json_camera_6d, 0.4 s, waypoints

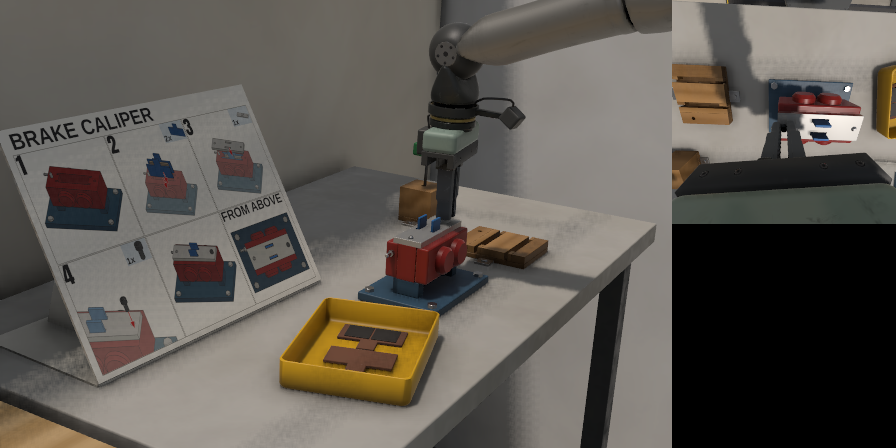R 156 -21 1444, -4 95 30, -41 26 -87, 8. Camera 524, 4 -95 -31
{"arm": {"position": [0.156, -0.021, 1.444], "rotation": [0.909, 0.157, -0.385, -0.414, 0.261, -0.872], "gripper": 0.008}}

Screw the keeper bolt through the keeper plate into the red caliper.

{"arm": {"position": [0.156, -0.021, 1.445], "rotation": [0.194, 0.304, -0.933, -0.980, 0.023, -0.197], "gripper": 0.000}}
